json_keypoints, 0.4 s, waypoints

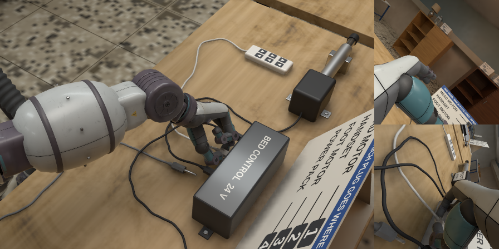R 848 124 38, 59 -3 -80, -6 99 -9, 2, tips 25 41 132, 27 72 135, 9 56 79. L 588 316 420, 76 -61 -22, -63 -77 -2, 119, tips 21 13 152, 30 -130 154, 6 -130 154. Camera 1165 -461 871, -39 54 -74, 79 62 3
{"right": {"points": [776.4, 128.4, 134.3, 848.3, 113.2, 38.8, 846.9, 135.4, 36.8], "thumb": [24.7, 41.4, 132.5], "index": [27.5, 72.4, 135.1], "middle": [8.7, 55.9, 78.6]}, "left": {"points": [497.1, 390.0, 446.7, 543.8, 262.5, 418.5, 631.9, 370.0, 421.4], "thumb": [21.3, 13.5, 151.9], "index": [29.9, -129.6, 153.6], "middle": [5.8, -130.1, 154.5]}}

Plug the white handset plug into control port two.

{"right": {"points": [775.0, 129.9, 135.1, 847.0, 113.9, 39.7, 845.5, 137.1, 37.6], "thumb": [24.4, 40.3, 132.5], "index": [27.6, 73.0, 135.3], "middle": [8.7, 55.9, 78.5]}, "left": {"points": [496.3, 390.3, 446.8, 543.1, 262.8, 418.7, 631.2, 370.3, 421.7]}}
